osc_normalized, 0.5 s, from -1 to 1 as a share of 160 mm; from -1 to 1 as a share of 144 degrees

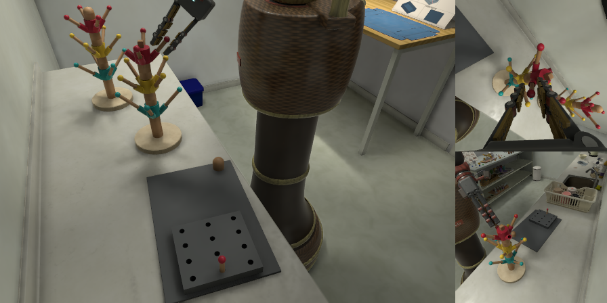R 439 95 346, 66 2 -75, 68 -43 59, 29. Base. Camera 385 1003 697, -11 -75 -65, -99 15 -1

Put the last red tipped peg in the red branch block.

[-0.248, 0.103, 0.223, 0.007, 0.002, 0.021, 0.55, 0.000, 0.000, 0.000]
